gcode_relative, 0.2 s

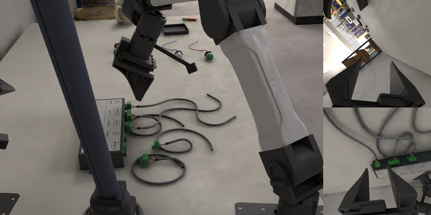R 410 13 914, -8 44 -90, -99 -16 1, 50. L 268 300 960, 96 -7 -27, -12 76 -63, 75. Camera -453 -134 1346, 87 9 -48, 9 -100 -3

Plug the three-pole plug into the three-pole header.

T1 G91 G1 X5.5 Y-18.1 Z25.0 A0.6 B-0.9 C-0.6 S50.2
